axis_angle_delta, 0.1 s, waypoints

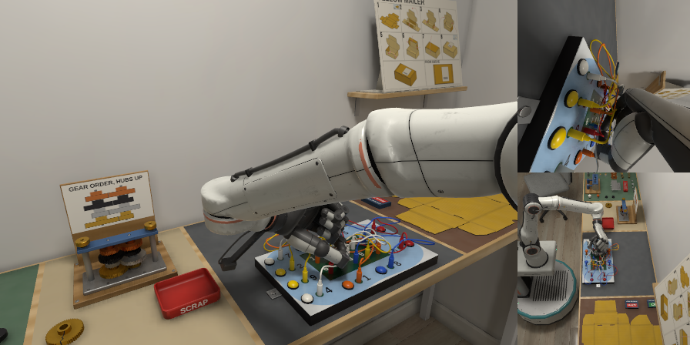R 493 -104 55, -55 -64 -53, 77 -64 -2, 0, tips 24 53 154, 26 77 157, 9 62 93, -14 59 83, -31 58 76. Base. Camera 90 313 419, 84 -44 -31, -48 -88 -3

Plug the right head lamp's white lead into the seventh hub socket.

position: 0.0 0.1 -0.5; rotation: 0.01 -0.97 0.25 0.3; gripper: 0.1; thumb: 0.0 0.3 -0.1; index: 0.0 -0.4 -0.2; middle: 0.0 0.0 0.0; ring: 0.0 0.0 0.0; little: 0.0 0.0 0.0
base: 0.1 0.0 0.0
